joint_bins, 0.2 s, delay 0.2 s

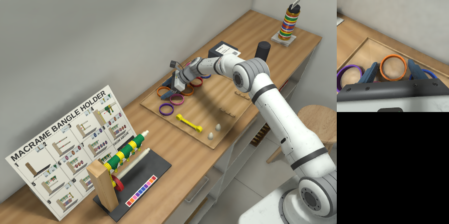R joints 9 70 59 -119 -45 -105, 847 16 25, 43 56 -71, 79 -61 0, 77. Torso joints 518. Base. Camera 15 547 1015, 54 -36 -76, -56 -83 0

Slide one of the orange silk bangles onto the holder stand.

128 128 129 128 128 128 86 128 128 128 128
